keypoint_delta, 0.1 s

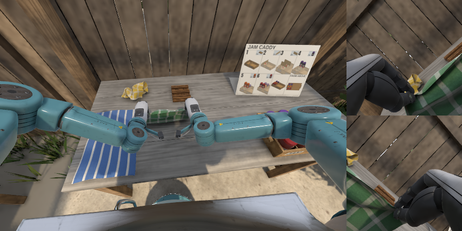R 70 472 398, -6 83 56, -8 -56 82, 0, tips 14 35 124, 21 48 125, 4 48 125. L -131 471 378, -5 83 56, 8 56 -82, 0, tips 16 -36 124, 21 -46 124, 3 -44 124. Base. Camera 1394, 0 80 60, 100 0 0

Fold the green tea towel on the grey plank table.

R502521480500498503500497502t505534483i497479488m501490494 L501521479500498503500497502t503469485i497520489m502508495 B500500500
